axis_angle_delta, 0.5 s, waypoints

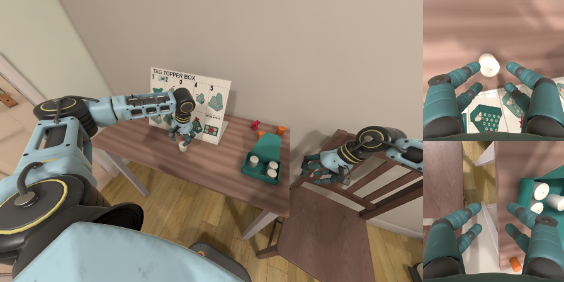R 528 -172 91, -2 26 -97, -7 96 26, 36, tips 19 -26 131, 19 26 131, -19 26 131, -19 -26 131. L 457 370 81, -1 22 -97, -5 97 23, 36, tips 19 26 131, 19 -26 131, -19 -25 131, -19 26 131. Base. Head 27 48. Camera 124 37 567, 59 31 -74, 46 -89 0

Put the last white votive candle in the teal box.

right position: 0.0 0.0 0.0; gripper: 3.5; thumb: 0.0 0.0 0.0; index: 0.0 0.0 0.0; middle: 0.0 0.0 0.0; ring: 0.0 0.0 0.0
left position: 0.1 0.1 -3.7; rotation: 0.95 0.15 0.28 0.3; gripper: 3.6; thumb: 0.0 -0.1 0.0; index: 0.0 0.0 0.0; middle: 0.0 0.0 0.0; ring: 0.0 0.0 0.0
